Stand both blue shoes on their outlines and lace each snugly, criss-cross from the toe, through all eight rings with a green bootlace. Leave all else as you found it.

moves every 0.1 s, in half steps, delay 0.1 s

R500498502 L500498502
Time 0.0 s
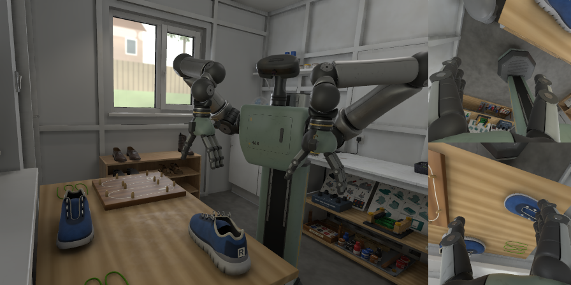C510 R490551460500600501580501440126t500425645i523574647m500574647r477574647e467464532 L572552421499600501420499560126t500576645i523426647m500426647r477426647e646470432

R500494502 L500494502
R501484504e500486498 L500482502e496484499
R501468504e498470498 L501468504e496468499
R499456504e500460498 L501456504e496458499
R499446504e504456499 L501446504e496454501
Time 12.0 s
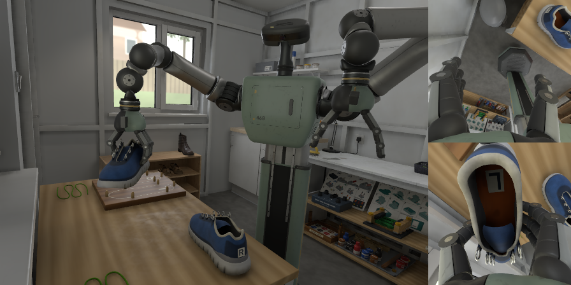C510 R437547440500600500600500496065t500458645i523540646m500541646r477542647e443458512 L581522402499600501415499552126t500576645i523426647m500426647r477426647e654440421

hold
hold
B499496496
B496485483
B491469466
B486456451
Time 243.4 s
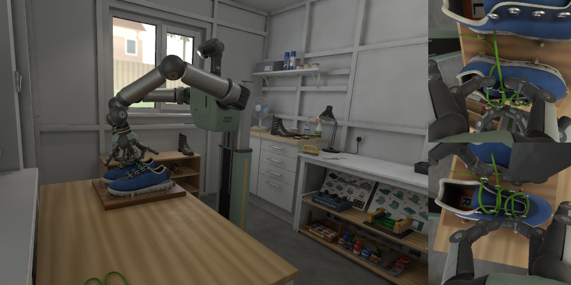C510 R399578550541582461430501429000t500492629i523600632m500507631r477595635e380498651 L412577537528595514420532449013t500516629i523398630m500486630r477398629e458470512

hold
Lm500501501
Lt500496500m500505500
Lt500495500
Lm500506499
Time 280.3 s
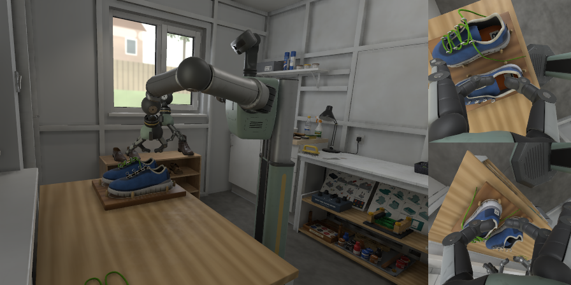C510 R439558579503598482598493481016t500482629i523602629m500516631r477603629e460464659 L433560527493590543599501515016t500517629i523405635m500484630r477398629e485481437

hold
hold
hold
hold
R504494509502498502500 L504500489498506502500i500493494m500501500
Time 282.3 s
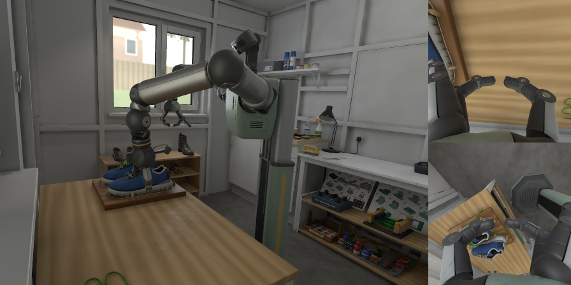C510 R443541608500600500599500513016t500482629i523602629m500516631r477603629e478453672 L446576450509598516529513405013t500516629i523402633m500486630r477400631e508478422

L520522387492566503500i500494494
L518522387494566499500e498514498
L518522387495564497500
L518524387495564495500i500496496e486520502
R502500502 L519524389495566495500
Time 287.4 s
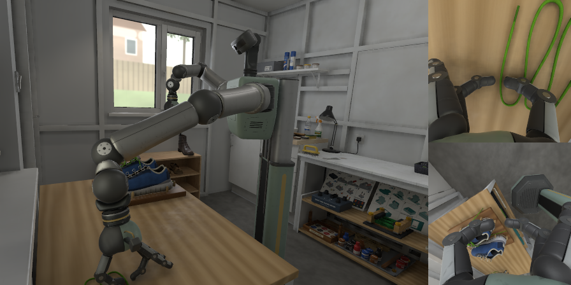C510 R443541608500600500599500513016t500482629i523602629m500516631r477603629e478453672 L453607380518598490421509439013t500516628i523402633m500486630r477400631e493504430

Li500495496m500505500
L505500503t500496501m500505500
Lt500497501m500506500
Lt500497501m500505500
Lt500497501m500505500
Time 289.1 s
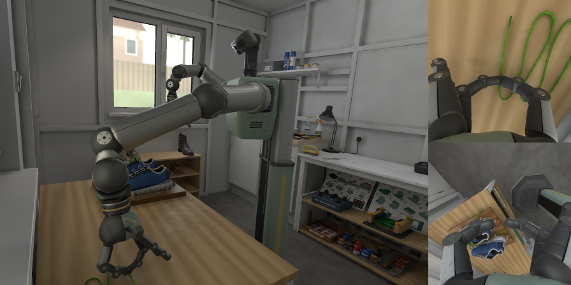C510 R443541608500600500599500513016t500482629i523602629m500516631r477603629e478453672 L453596382517598492430506429000t500509630i523410639m500495632r477410639e499496425

L484458582496430509500m500510494r500507504
L479466599496418509500t500494496m500511493r500506503
L479470607496412509500t500493495m500513491r500505502e517484493
L477470610497410509500t500492495m500514491r500504502e506472499
L479472607499412506500t500491494m500515489r500504502e500466502
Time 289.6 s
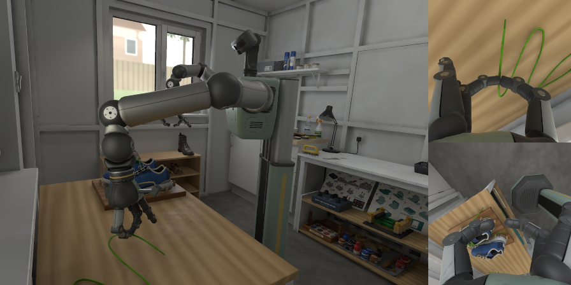C510 R443541608500600500599500513016t500482629i523602629m500516631r477603629e478453672 L447586406512599498494499400000t500509630i523413641m500495632r477420644e506490421

L481474599499418504500i500498499m500516488e495474505
L483478588501432504500e489480508
L485480574501452504500r500501500e487486508
L489484561500472502500e485492509
L492488546502488500500
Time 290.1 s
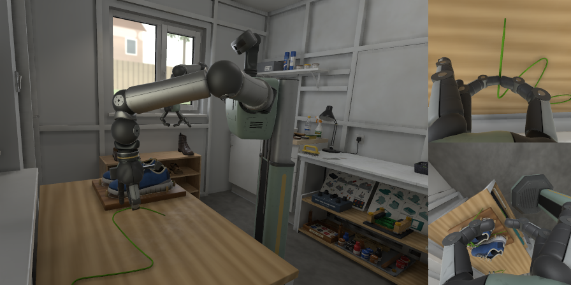C510 R443541608500600500599500513016t500482629i523602629m500516631r477603629e478453672 L441580430508600504552499415000t500509630i523412640m500495632r477423645e505484422

L497492529502496500500m500514490
L500496512t500494496m500510493
Lt500495497m500509494
hold
hold
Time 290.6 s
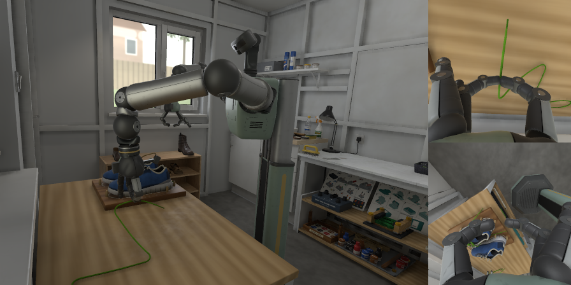C510 R443541608500600500599500513016t500482629i523602629m500516631r477603629e478453672 L440579435508600505555500417000t500509630i523411640m500495632r477423645e504484423

hold
hold
L502498500
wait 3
L500498502
L498498502 B500499502
L497498505500502500500 B501498504
L495498507 B501498506
L491498508500504500500 B502497507
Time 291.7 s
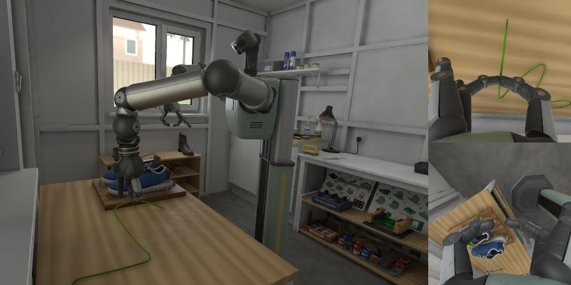C510 R442541608500600500599500514016t500482629i523602629m500516631r477603629e477453672 L440579435508600505555500417000t500509630i523411640m500495632r477423645e504484423

L491498508 B502496509
L489498508500504500500 B502495511
L486498511498506502500 B502494512
L484496513498506502500 B503493514
L484496515500506500500 B503493516
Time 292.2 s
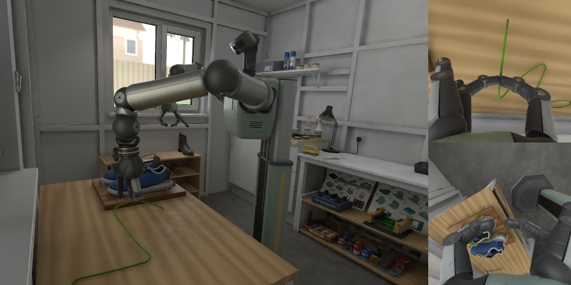C510 R439541606500600500598500518016t500482629i523602629m500516631r477603629e470453671 L440579435507600504555500416000t500509630i523411640m500495632r477423645e504484426

L480498516500506500500 B504493517
L480500516500508500500 B504492518
L479500516500508500500 B504491519
L477498516500508500500 B504491521
L477496518500508500500 B504491522
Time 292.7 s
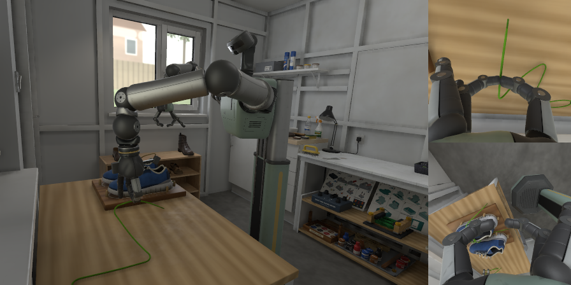C510 R433541602500600500597500524016t500482629i523602629m500516631r477603629e460453669 L440579435508600505555500416000t500509630i523411640m500495632r477423645e504484430

L477498518500508500500 B505490522
L475498519500510500500 B505489523
L473498519500510500500 B505490523
L473498521500510500500 B505490524
L473498519500510502500 B505489524
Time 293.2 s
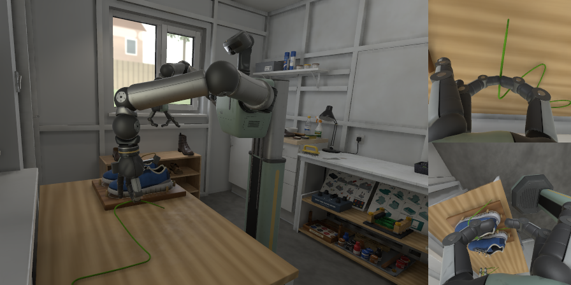C510 R427541596500600500595500532016t500482629i523602629m500516631r477603629e447453665 L440579435508600505555500416000t500509630i523411640m500495632r477423645e504484436

L473500519500510502500 B505489525
L473498521500508500500 B505489524
L473498521500508500500e464492525 B505489523
L473498519500510500500e464494525 B505489524
L475496519498510500500 B505490523
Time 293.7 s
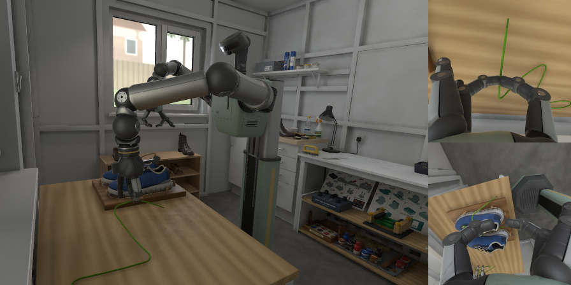C510 R419541589500600500591500542016t500482629i523602629m500516631r477603629e434453661 L440579435508600505555500416000t500509630i523411640m500495632r477423645e504483442

L477498518500508500500 B504490522
L477498516500508500500 B504490522
L479500516500508500500 B504491521
L479498516500508502500 B504492520
L480498516500508502500 B504492519
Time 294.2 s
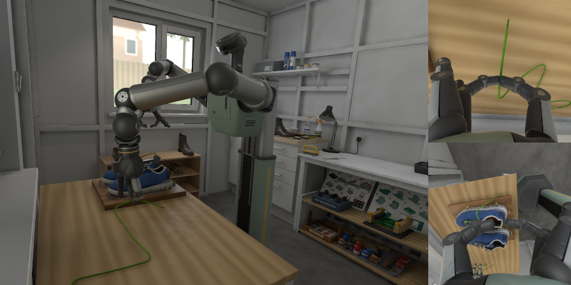C510 R415541584500600500587500548016t500482629i523602629m500516631r477603629e424453655 L440579435508600505555500417000t500509630i523411640m500495632r477423645e504483447

L482498513500508500500 B504492518
L482500513500506500500 B503493516
L484498513500504500500 B503494514
L488498512500504500500 B503494513
L490498510500504500500 B502494512
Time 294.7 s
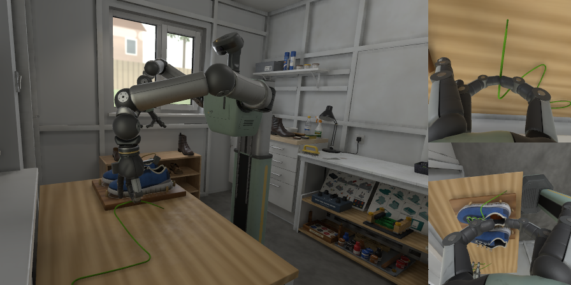C510 R411541578500600500584500554016t500482629i523602629m500516631r477603629e416453651 L440579435507600505555500417000t500509630i523411640m500495632r477423645e503483451

L491500508500504500500 B502495510
L495498507498504500500 B502497508
L497498505 B501498506
L498498502500502500500 B500498504
L500498502
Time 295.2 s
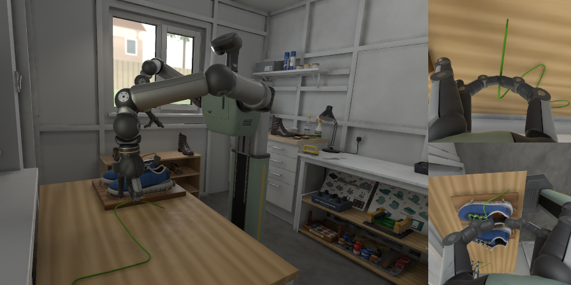C510 R410541576500600500583500556016t500482629i523602629m500516631r477603629e412453649 L441579435508600504556499417000t500509630i523411640m500495632r477423645e503483452

hold
hold
hold
R502504489500498498500 L501496506500492502500
R500510476501496494500 L501494514502484502500e502496500
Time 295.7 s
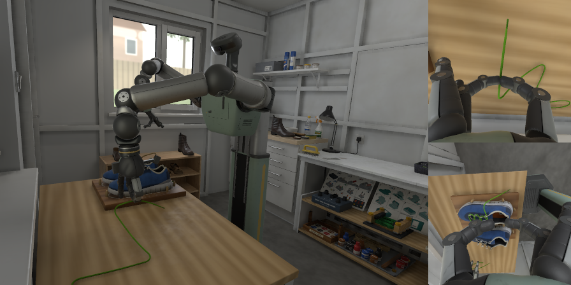C510 R410541576501600500582500557016t500482629i523602629m500516631r477603629e412453648 L441579435508600504556499417000t500509630i523411640m500495632r477423645e503484452

R497522452502494487500 L498490523504470501500e504490499
R495532430501490482500 L496486533505454503500e511494494
R494542410500488478500 L492480546507438505500e522492488
R494546401500486476500 L493478554511428506500e531498482
R494548399497486474500 L491474561515420503500t500494496m500510493e531502482
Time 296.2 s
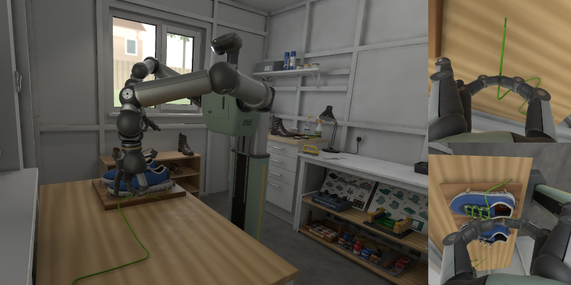C510 R408551555519598502575484564016t500482629i523602629m500516631r477603629e406456625 L438575446500599513588506452000t500509630i523411640m500495632r477423645e509481449

R494548399497486474500 L493474564516416501500m500512492e531506482
R492548398497486474500 L492474567518416499500t500493495m500513491e528506485
R494548399495488474500 L491476565520416498500t500492495m500514490
R494544410496490478500 L490478559522424496500t500491494m500516489
R494538420495492485500 L490478557522430496500m500516488
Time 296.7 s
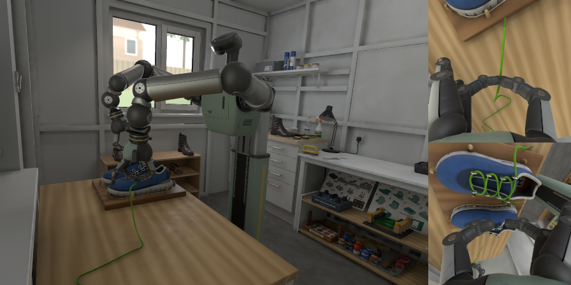C510 R407563530540591504562470572016t500482629i523602629m500516631r477603629e406468591 L435569461488596524597507521000t500509630i523411640m500495632r477423645e518484444

R496526444497496492500 L492480546516448497500
R498514468 L495482541511464496500
R499506486 L497484537508480499500
L497490529504492499500t500493495m500512491
L497494517t500495497m500509494
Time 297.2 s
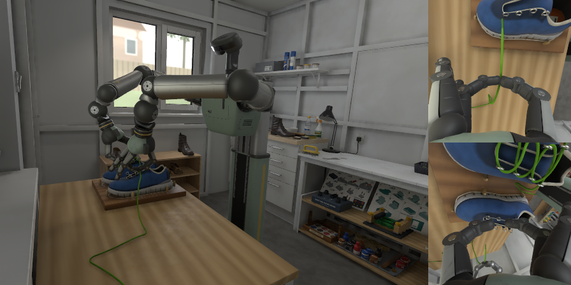C510 R406568519545589505558467575016t500482629i523602629m500516631r477603629e410474580 L433565472481594529583500555000t500509630i523411640m500495632r477423645e520487443

hold
hold
hold
hold
hold
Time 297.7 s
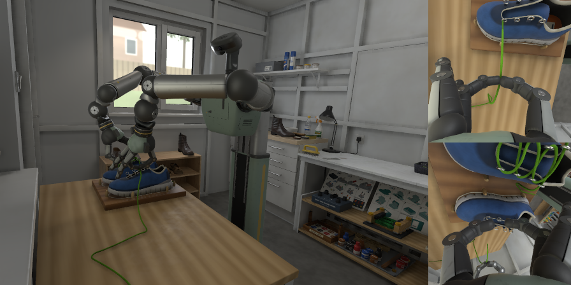C510 R406568519545589504558467575016t500482629i523602629m500516631r477603629e410474580 L433565473481594530583500556000t500509630i523411640m500495632r477423645e520487443

R504512501 L499510504500502502500
R506526497 L497522505503504504500
R505538495 L495536505505508503500
R505544495500500502500 L495542507507508503500e488520502
R508542497 L496538509505508503500
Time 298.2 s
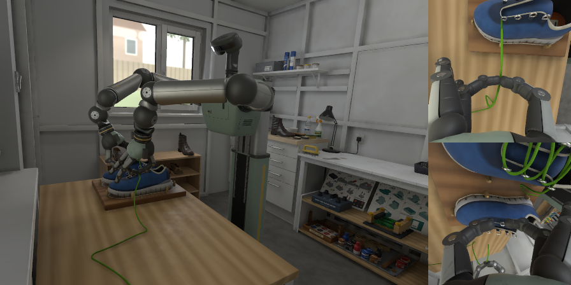C510 R407576517545589505558467575016t500482629i523602629m500516631r477603629e410478578 L432572474480592534586500552000t500509630i523411640m500495632r477423645e519491443

R506532497 L497528507503506504500
R504516501 L499514504
hold
hold
hold
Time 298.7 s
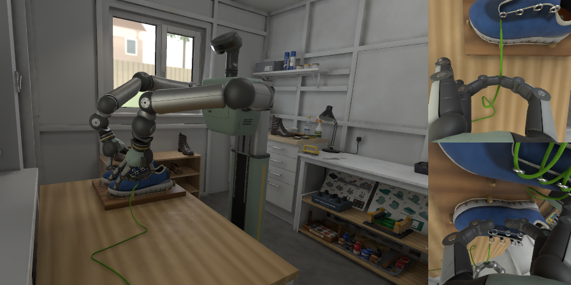C510 R407580517544590504558468575016t500482629i523602629m500516631r477603629e410481577 L431576475480591535587500549000t500509630i523411640m500495632r477423645e519493443

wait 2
L501500506
L501502508
L502502510
L501502508
hold
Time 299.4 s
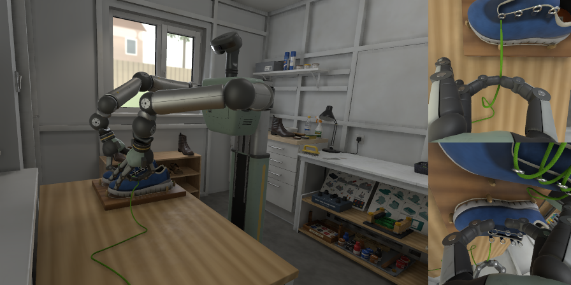C510 R407580517544590504558468575016t500482629i523602629m500516631r477603629e410481577 L431577476480591535587500549000t500509630i523411640m500495632r477423645e518494443

L503500504
hold
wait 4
L499498506
L496500511
L495502515
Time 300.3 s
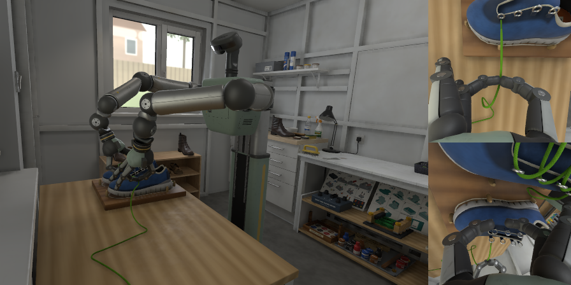C510 R407580516544590504558468575016t500482629i523602629m500516631r477603629e410481577 L431577477480591535587500549000t500509630i523411640m500495632r477423645e518494444

L493502516502500502500
L491506516507502505500
L491512516512504508500
L490518514516504511500
L488518514519504513500
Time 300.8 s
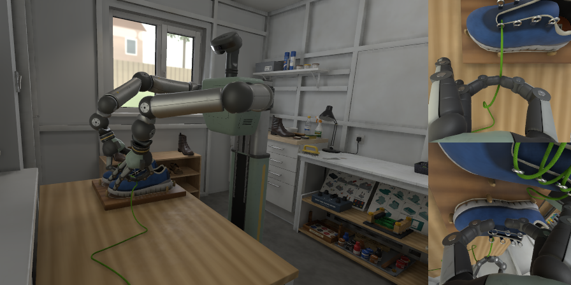C510 R407580517544590504558468575016t500482629i523602629m500516631r477603629e410481577 L428579480477588541588501548000t500509630i523411640m500495632r477423645e518498444

L490514512516504511500
L494510509512502508500
L497506507507500505500
hold
hold
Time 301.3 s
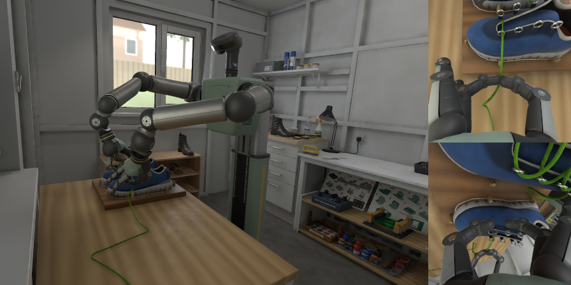C510 R407580516544590504558468575016t500482629i523602629m500516631r477603629e410481577 L426583483471581551589502546000t500509630i523411640m500495632r477423645e520503443

hold
hold
L503500508502494502500
L508502511507486503500
L510504512507484505500
R502498502 L510504510507486505500
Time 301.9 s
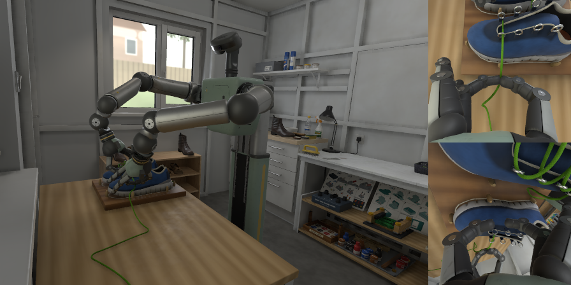C510 R407580517544590504558468575016t500482629i523602629m500516631r477603629e410481577 L427583484467579552585502552000t500509630i523411640m500495632r477423645e525506442

L506502509505490503500
hold
hold
hold
hold
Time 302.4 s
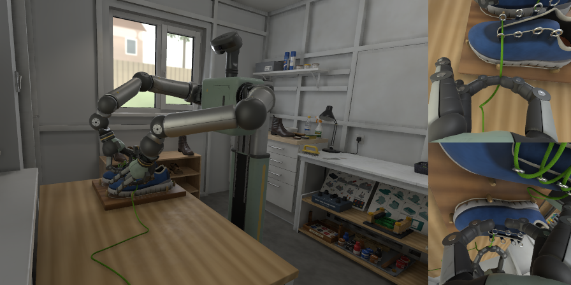C510 R407580516544590504558468575016t500482629i523602629m500516631r477603629e410481577 L427584485462577552582502557000t500509630i523411640m500495632r477423645e528508441

hold
L497498507
L492498514
L489498518
L487496519498502498500e477490506
L484494521493506497500
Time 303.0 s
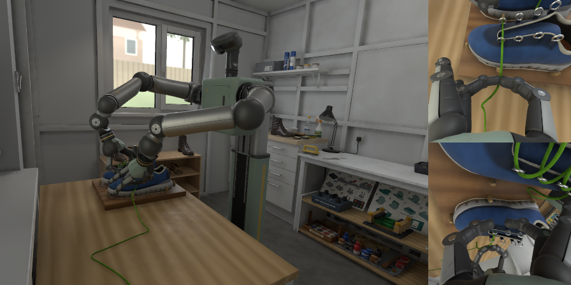C510 R407580516544590504558468575016t500482629i523602629m500516631r477603629e410482577 L425584487463577552582502557000t500509630i523411640m500495632r477423645e525507442

L480492524491508496500
L480492522493508495500
L485494517495506497500
L492496510496504499500
hold
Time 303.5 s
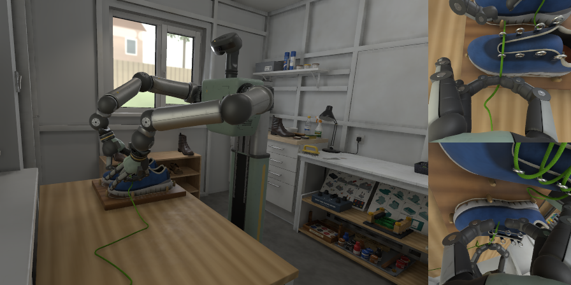C510 R407580516544590504558468575016t500482629i523602629m500516631r477603629e410482577 L421583492468581549586502551000t500509630i523411640m500495632r477423645e516504445

hold
hold
hold
R506500499498502502500
R509502496498506502500
R515504493497510505500
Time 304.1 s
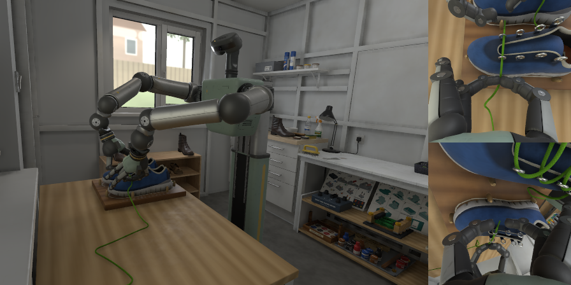C510 R408581516543590503559469574016t500482629i523602629m500516631r477603629e409482578 L420583492469581549586503551000t500509630i523411640m500495632r477423645e516504445

R518506489495512507500t500502500m500498500
R517506491495510505500t500501499m500498499
R511508496t500503498i500496503m500494497r500497503
R506506499498502500500t500500499i500501500m500499500r500500499
Rt500502499i500499501m500497499r500498501
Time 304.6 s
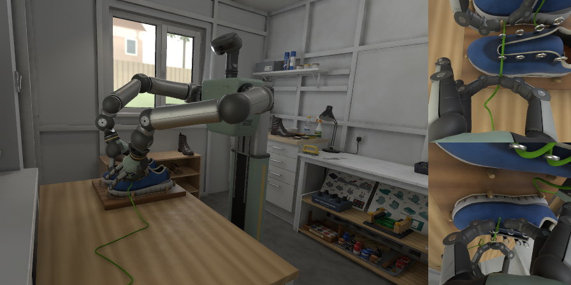C510 R411583513540591498566473570011t500484628i523601631m500513629r477602630e407484582 L420582492469581549586503551000t500509630i523411640m500495632r477423645e516504445

Rt500500501i500502498m500502502r500501499
Ri500501499m500500501
Rt500503501m500497501
Rt500505501m500496501
Rm500495500
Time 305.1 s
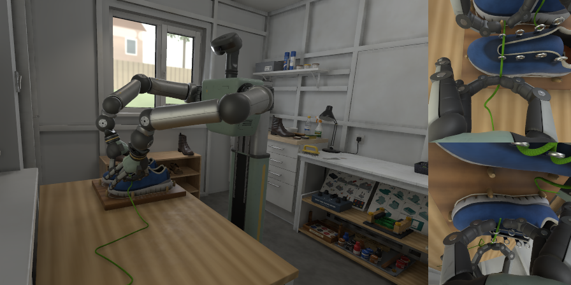C510 R411583513540591497566473570008t500485629i523602629m500511630r477601631e407484582 L420583492469581549586503551000t500509630i523411640m500495632r477423645e516504445

Rt500505500m500495500
Rt500504500m500495500
Rt500504500m500495500
Rt500505500m500494500
Rt500505499m500494499
Rt500502498m500496498
Rt500506495i500497503m500490493r500499500
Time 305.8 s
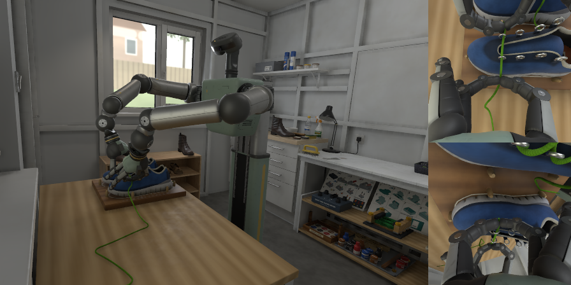C510 R411583513540591497566473570000t500491631i523602629m500506633r477601631e407484582 L420583492469581549586503551000t500509630i523411640m500495632r477423645e516504445

Rt500510493i500495504m500485490r500496503
Rt500511493i500494505m500484489r500493505
Ri500494505r500494505
R503498504i500494505r500496503
Ri500493505
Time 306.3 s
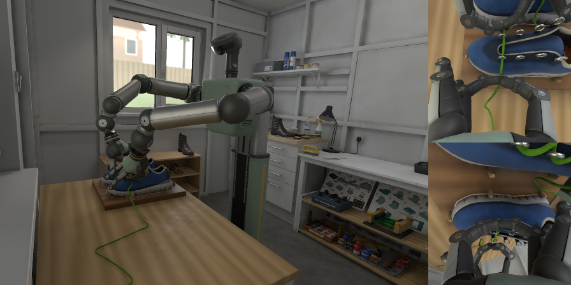C510 R411583513540591497566473570000t500492630i523595635m500504631r477591639e407484582 L420583492469581549586503551000t500509630i523411640m500495632r477423645e516504445

R502498502i500493505r500499501
Ri500493504r500499501
Ri500493504
Ri500493504 Lt500496497i500499499m500508494r500498499
Ri500493504 Lt500500498i500494496m500501496r500489495
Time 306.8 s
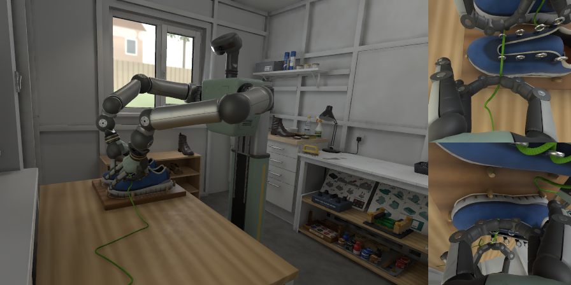C510 R411583513540591497566473570000t500492630i523585642m500504631r477589640e407484582 L420583492469581549586503551000t500509630i523411640m500495632r477423645e516504445

R499496504502500502500i500494503 L501490504500500498500t500506499i500493495m500493498r500479487
R495490507509500503500 L503480506t500508500i500488490m500490499r500482489
R488482512515500503500 L503470508495502497500t500508501i500490492m500490500r500485489
R481474518523500506500i500498501 L504462509495504495500t500505500r500491493
R474466525524498512500 L502460512495504495500i500494494
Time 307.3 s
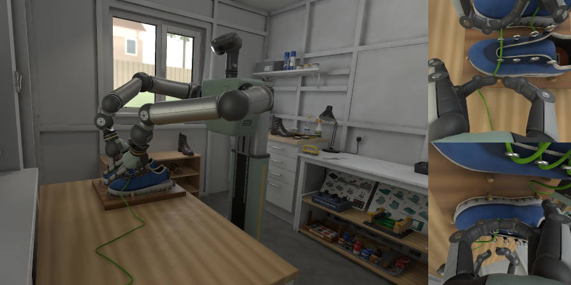C510 R408579516537593510567466566000t500492630i523579645m500504631r477589640e411481576 L421576493472583548587501549015t500517629i523400631m500485630r477399631e514501445

R470458528520496519500 L504464509495502495500i500497497m500499500
R470460534510494523500 L505476507495502495500i500498498
R473468533497492527500 L501486506i500496497
R481476528490494526500 L501496504500500500500
R487482521491494518500 L501498504i500497497
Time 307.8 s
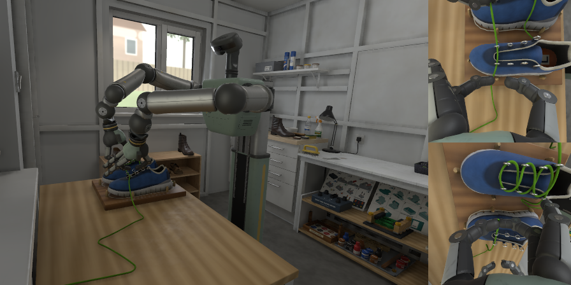C510 R400571523517598513570478569000t500492630i523578645m500504631r477589640e412469580 L421572494474585546587500549016t500517628i523398630m500484630r477398630e512497446

R494488511492496512500t500509494i500501499m500487491 Li500499499
R499494504t500502496i500510494m500495495r500506496
R500496502t500495499i500519488m500506499r500510493
R500496502t500491500i500518489m500511500r500508494
R506498499t500491500i500514491m500512500r500505496
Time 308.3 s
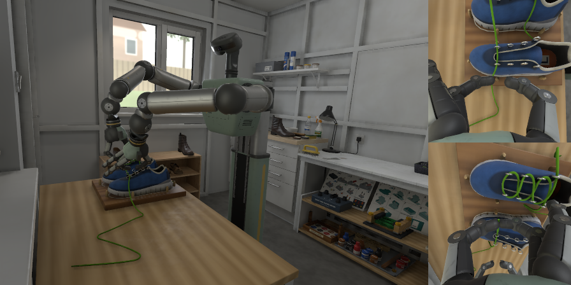C510 R399569524512599510569484570003t500488629i523593637m500509630r477596635e410467584 L421572494474585546587500549016t500517629i523397629m500484630r477398630e513497446

R513502496t500493500i500508494m500509500r500504497
R520512488500502498500t500497500i500506495m500503500r500504497
R527524483497508492500
R527532481494514489500r500504496
R522534486491518485500
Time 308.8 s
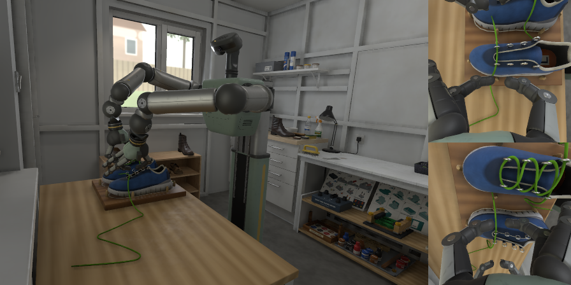C510 R404574520517598508572482567016t500482629i523602630m500516630r477599632e409471583 L421572494474585546587500549016t500517629i523397629m500484630r477398630e513497446

R517530491491518485500r500504496
R509522496492514487500r500503498
R508510497495508493500
Rr500504496
Rr500502498
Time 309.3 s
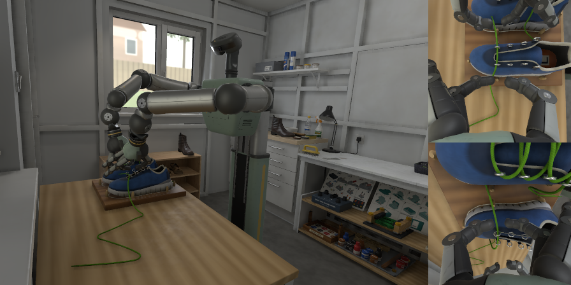C510 R407579518526597500577479560016t500482629i523602629m500516630r477602630e406478586 L421572494474585546587500549016t500517629i523397629m500484630r477398630e513497446

R502500502
hold
hold
hold
R503488516 L501500496496508503500t500499500m500501500
R502478534499500504500 L502500489493520507500
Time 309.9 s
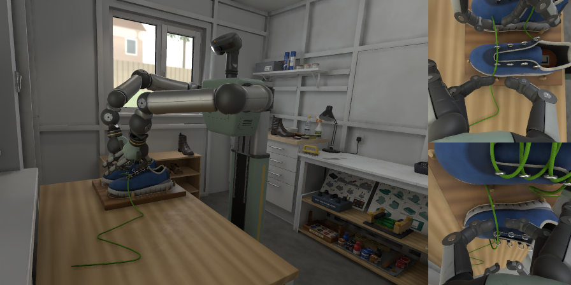C510 R407579519526597500577479560016t500482629i523602629m500516630r477603629e406477587 L421572494475585546588501547016t500517629i523397629m500484630r477398630e512497446

R499460563499502508500 L502502477486536515500
R500446589500502510500 L502506465478552522500e489470504
R500436604500502512500e491446597 L504506455472566527500
R501434609502502512500 L505508446467576532500
R502430611502502512500 L503510440466582535500
